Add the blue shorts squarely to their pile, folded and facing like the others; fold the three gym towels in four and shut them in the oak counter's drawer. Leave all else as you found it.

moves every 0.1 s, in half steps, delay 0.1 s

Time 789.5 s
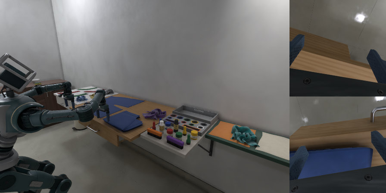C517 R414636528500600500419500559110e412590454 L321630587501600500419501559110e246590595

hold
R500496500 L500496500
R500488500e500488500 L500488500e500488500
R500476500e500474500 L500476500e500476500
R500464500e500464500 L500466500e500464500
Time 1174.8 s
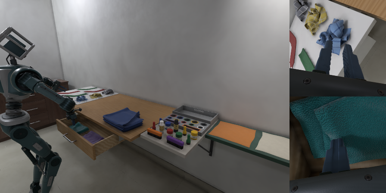C517 R329671574498598518574513434000e362593502 L274607668568557547481575436020e166548647

hold
R500500500
hold
R500502500
R500506500
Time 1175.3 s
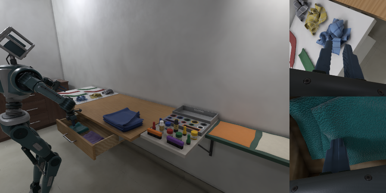C517 R329672574499598518574513434000e362592502 L274607668568557547481575436020e166548647

R500510500
R500510500
R500508500
R500508500500500502500
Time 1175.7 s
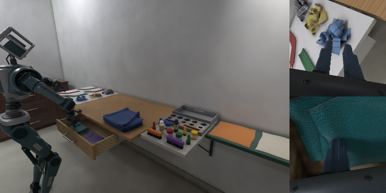C517 R329674574499598518574513434000e361593502 L274607668568557547481575436020e166548647

R500508500
R500508500
R500508500
R500508500
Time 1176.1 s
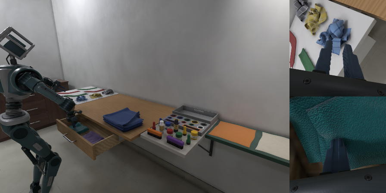C517 R329676574498598518574514434000e361594502 L274607668568557547481575436020e166548647

R500508500
R500508500502498500500
hold
R500498500500500500500
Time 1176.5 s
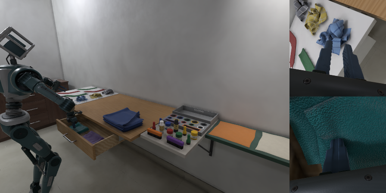C517 R329678574497598519575514435000e360594502 L274607668568557547481575436020e166548647

hold
hold
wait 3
R495502505
R493500509
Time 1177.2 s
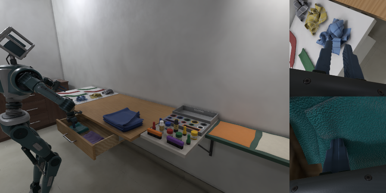C517 R329677574498598518575514435000e360594502 L274607668568557547481575436020e166548647

R492500511
R492500511
R492500511
R492500513
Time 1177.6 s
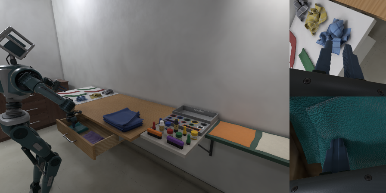C517 R327677577498598518575514435000e360595504 L274607668568557547481575436020e166548647

R492500513500502500500
R494500511
hold
R498500502
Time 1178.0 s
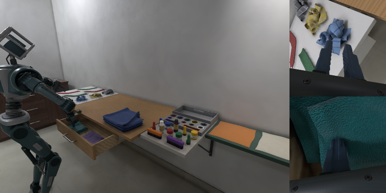C517 R326677579498598518574514434000e359597507 L274607668568557547481575436020e166548647

hold
hold
R510502489
R519502479
R524502473
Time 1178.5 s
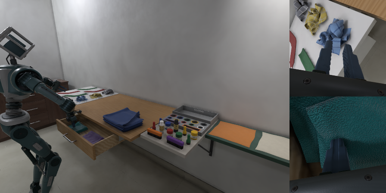C517 R327677578498598518574514434000e359596506 L274607668568557547481575436020e166548647

R522500475
R517500478
R515500482
R514502484
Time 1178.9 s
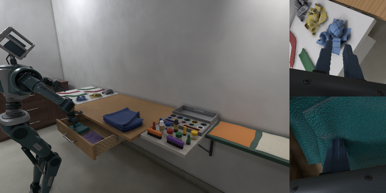C517 R331677573498598518574514434000e361594501 L274607668568557547481575436020e166548647

R512502488
R510500489
R507500491500498500500
R505500495
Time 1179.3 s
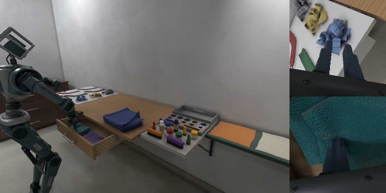C517 R333677570498598518574514434000e361592498 L274607668568557547481575436020e166548647

R503502496500500500510
R500500500
R497500504500500500517
R493498507
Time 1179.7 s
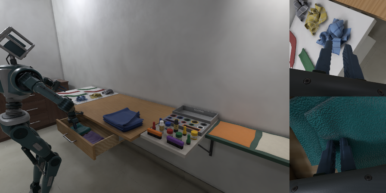C517 R334677570498598518574514435014e362592497 L274607668568557547481575436020e166548647

R491498509498500502513
R488498510
R488498510500500500513
R488498510500500500500
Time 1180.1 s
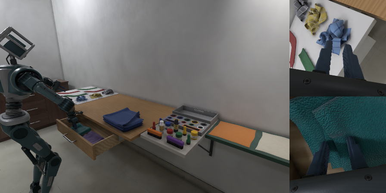C517 R332677572497598518574514435036e361593499 L274607668568557547481575436020e166548647

R491500509498500500500
R495502505495500495500
R498502502490500488500e498506530
R498504502486500486500
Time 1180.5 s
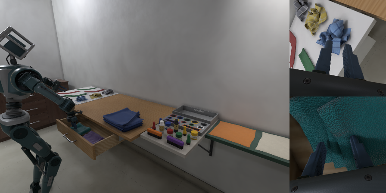C517 R330677573500599515575510434042e361594502 L274607668568557547481575436020e166548647

R500504502486500486500
R500506500486500486500
R500506498488500486500
R500504498493500491500
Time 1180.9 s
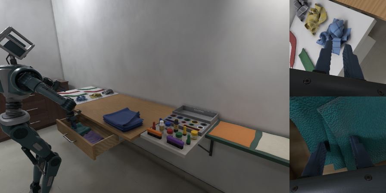C517 R330677573510599504575495434042e359596509 L274607668568557547481575436020e166548647

hold
hold
R500500500497500495500
R502500500493500491496
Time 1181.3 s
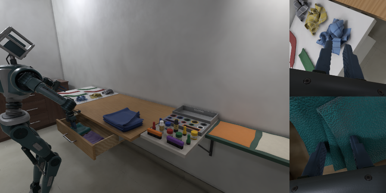C517 R330678573513599502575491434042e358597511 L274607668568557547481575436020e166548647

R502500500495500493500
R502502498496500497495
R503502496496500497500
R503500496496500497496
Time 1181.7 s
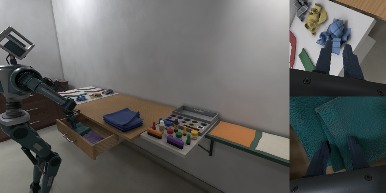C517 R330678573518598498574485435034e358598514 L274607668568557547481575436020e166548647

R505500497498500498500
R503500496498500498496
R503500496
R502500498498500498496
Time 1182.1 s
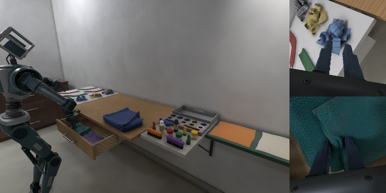C517 R331678572520598497574483435026e358598514 L274607668568557547481575436020e166548647

R505500497
R505500497498500498496
R505500497
R503500496498500500496
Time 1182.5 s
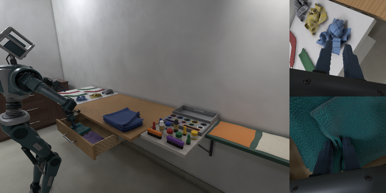C517 R332678571521598496574481435018e358598514 L274607668568557547481575436020e166548647

R505498497500500500500
R505498497500500500496
R505498497
R503500496500500500497
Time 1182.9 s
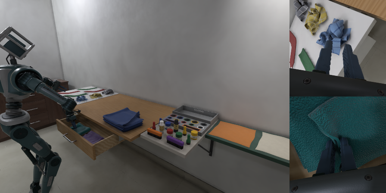C517 R333677570521598495574481435011e358597514 L274607668568557547481575436020e166548647

R502500498
hold
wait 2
R502500498500500500497
hold
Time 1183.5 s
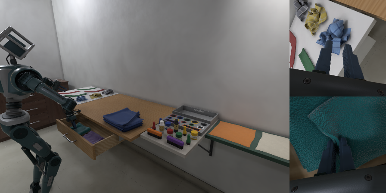C517 R333677570521598495574481435008e358597513 L274607668568557547481575436020e166548647

hold
hold
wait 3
R500490500
R500478502
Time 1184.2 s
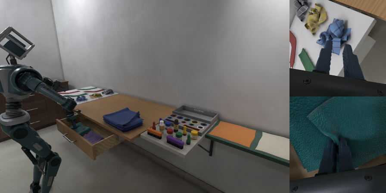C517 R333677570521598495574481435006e358597513 L274607668568557547481575436020e166548647

R499474504
R497478506
R497482508
R497488510
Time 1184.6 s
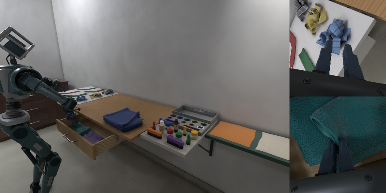C517 R333672571521598495574481435006e359596513 L274607668568557547481575436020e166548647

R494494511502502502500
R492498515
R489500519503500505500
R489500523
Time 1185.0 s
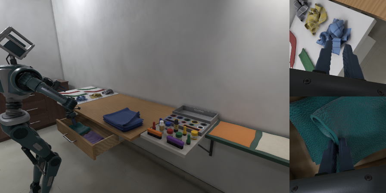C517 R332671574520598496573482434006e359596515 L274607668568557547481575436020e166548647

R489500523504500503500
R489500521504500503500
R490504515503500505500
R492506511503500505500
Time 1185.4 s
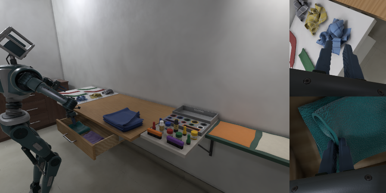C517 R329671578517598499574486434006e358597517 L274607668568557547481575436020e166548647

R495510509505500505500
R495514509505500505500
R495518505505500505500
R497516504505500505500
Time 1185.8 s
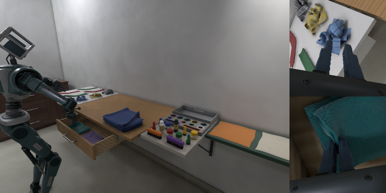C517 R328673580514599502574491434006e357598518 L274607668568557547481575436020e166548647

R500510502
hold
hold
hold
R495500503503500505505
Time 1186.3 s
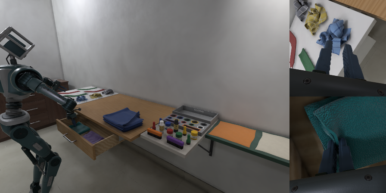C517 R328675580513599503574493434006e357599517 L274607668568557547481575436020e166548647

R493498507507500509516
R493496507508498511500
R493494507510498512506
R495486505510500512500
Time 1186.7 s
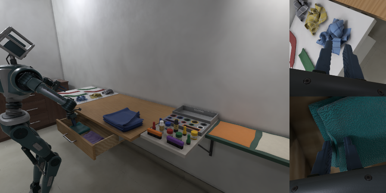C517 R326675582507599507575499434022e357598515 L274607668568557547481575436020e166548647

R497474504508500511504
R498464502508500511500e517478482
R498458502509500509500
R502458500506500503500
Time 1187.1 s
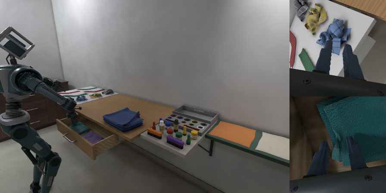C517 R326670582499599515575511434030e360595511 L274607668568557547481575436020e166548647

R506458499502500498505
R513454494501502496500
R520452489501502494500
R526452486501500494500
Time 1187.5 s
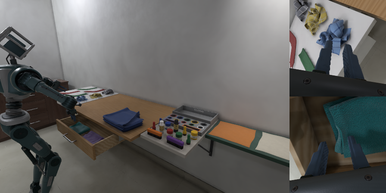C517 R327660582499598517574513434035e363591508 L274607668568557547481575436020e167548647

R531448484501500494505
R533446481501500494500
R533448481501500494500
R522468487
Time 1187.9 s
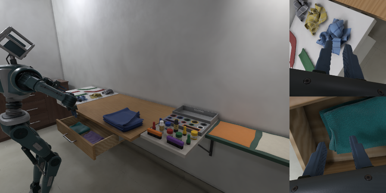C517 R333649578503598518575510434040e366585503 L274607668568557547481575436020e167548647

hold
hold
hold
hold
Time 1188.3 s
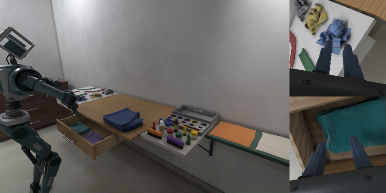C517 R336644577505598519575509434040e367582500 L274607668568557547481575436020e167548647

R523496481
R544490462
R553488453
R553488455498500498500
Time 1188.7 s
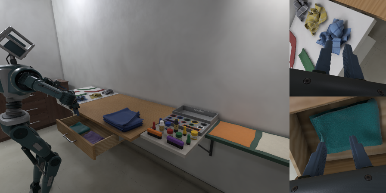C517 R342643572505598519575509434040e368579495 L274607668568557547481575436020e167548647

R553488457
R553488457
R553490455
R555488456
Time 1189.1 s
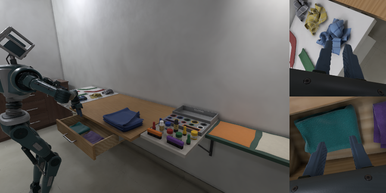C517 R354641562506598518575508434040e367571483 L274607668568557547481575436020e167548647

R553488455
R553488455498500498500
R553488455
R553488455
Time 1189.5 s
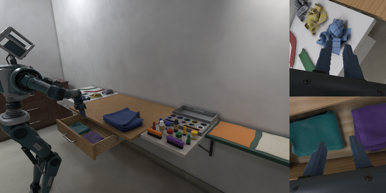C517 R365638552506598517575507434040e365563472 L274607668568557547481575436020e166548647

R553490453
R553490455498500498500
R553488455
R549488459
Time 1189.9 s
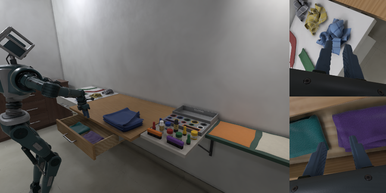C517 R376636542507598517575506434040e361556465 L274607668568557547481575436020e166548647

R530494474
R511498492
hold
hold
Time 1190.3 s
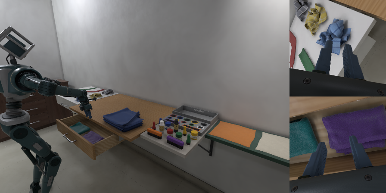C517 R382634538507598517575506434040e359553461 L274607668568557547481575436020e166548647

R494502497498514502497
R491502495495528503495
R491504493493532503500
R491504493493532503500
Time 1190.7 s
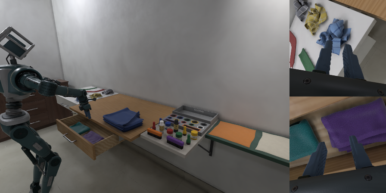C517 R381634537508599513566505425040e359554462 L274607668568557547481575436020e167548647

R491506495493532503500
R491506495493532503500
R491508495493532505496
R491510495493532505494
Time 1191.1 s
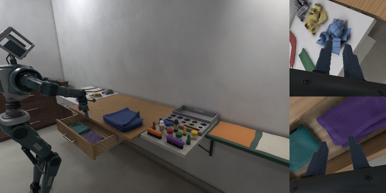C517 R379636536508599507546502411032e360555463 L274607668568557547481575436020e167548647

R493510493493532503500
R493510493493532503500
R491512495493532503500
R490514497493532503496
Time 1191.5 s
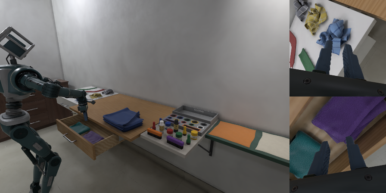C517 R377638534506600500523499403029e361557465 L274607668568557547481575436020e167548647

R491514495493532503500
R491516495493532505500
R493516495493532505500e508504513
R492518497493532503495
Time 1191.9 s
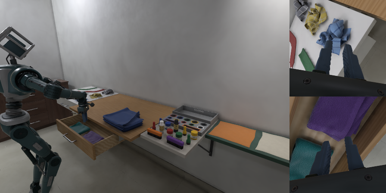C517 R375641533502600494499494400025e362560467 L274607668568557547481575436020e167548647

R492516499495532503500
R490518497495532505500
R490518497493530503500
R490520497493530503496
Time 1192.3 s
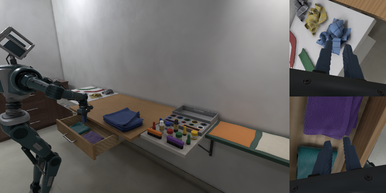C517 R373645533497599490475490404020e364561470 L274607668568557547481575436020e167548647

R492520497493532503500
R492520497493532503500
R492520499493532503500
R492522499493532505496
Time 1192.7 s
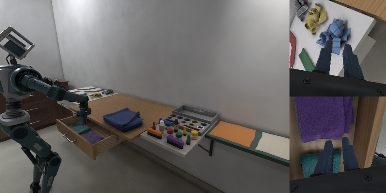C517 R371649532492599486453484413016e364564472 L274607668568557547481575436020e166548647

R492522499495532505500
R492522499495530503500
R492524499496518501500
R492530499496506501500
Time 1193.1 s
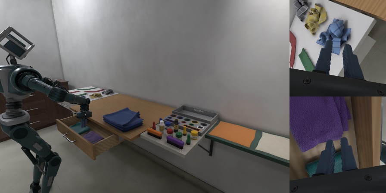C517 R370654532486598484435479427012e365567474 L274607668568557547481575436020e166548647

R494536499498500502500
R496538499498498502497
R494542499497500504500
R494546499497500504500
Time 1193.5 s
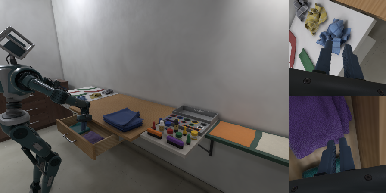C517 R368662531485597482435476427008e365571477 L274607668568557547481575436020e166548647

R494548501498500502500
R494544501498500502500
R498528500
hold
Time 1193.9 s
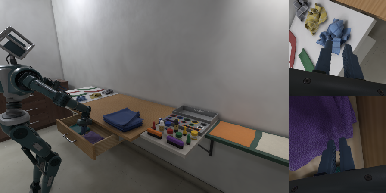C517 R367672532482596480436474428008e365576481 L274607668568557547481575436020e166548647

R500500500
hold
R500500500
R500504500
R500508500
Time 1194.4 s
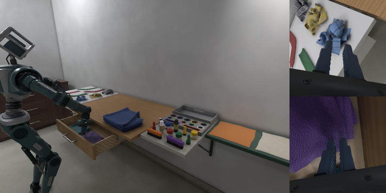C517 R367672532483597481436474428008e365577482 L274607668568557547481575436020e166548647

R500508500
R500508500
R500510500
R500510500
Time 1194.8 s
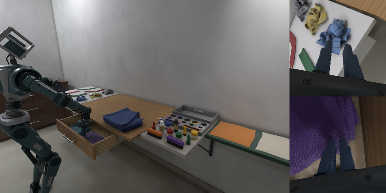C517 R367674532483597481436474428008e365578482 L274607668568557547481575436020e167548647

R500508500
R500508500500498500500
R500510500
R500510500
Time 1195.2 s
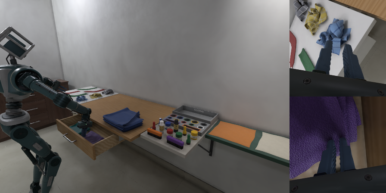C517 R367676532483597480436474427008e365579483 L274607668568557547481575436020e167548647

R500508500
R500508500
hold
R500500500
